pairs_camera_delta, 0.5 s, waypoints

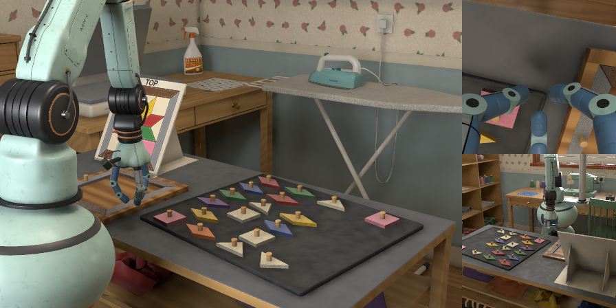R -242 108 1539, 2 95 31, -47 -26 84, 25, tips 0 -20 147, 18 10 147, -18 10 146. Base. Camera 1413, -2 -95 -30

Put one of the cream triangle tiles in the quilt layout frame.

position x=+166 y=+37 z=-105 rotation rx=-0.1 ry=+2.6 rz=+0.3 grip=+1 thumb thumb_x=+0 thumb_y=-1 thumb_z=+0 index index_x=+0 index_y=+0 index_z=+0 middle middle_x=+0 middle_y=+0 middle_z=+0 | base forward=+0 left=+0 turn_left=+0.0
